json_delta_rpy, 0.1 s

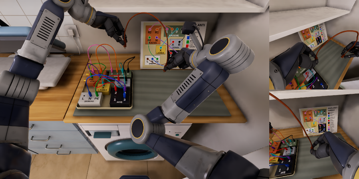R 514 -133 1144, 26 56 -79, 91 -42 0, 1, tips 15 36 124, 16 58 126, 7 45 63, -10 43 56, -22 42 51. L 599 48 1210, -26 -56 -79, -90 43 0, 1, tips 16 -36 124, 16 -58 126, 7 -45 62, -10 -43 55, -22 -43 50. Base. Head 0 48. Camera 113 1 1450, 67 0 -75, 0 -100 0

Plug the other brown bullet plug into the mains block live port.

{"right": {"grip": 0.00}, "left": {"grip": 0.00}}
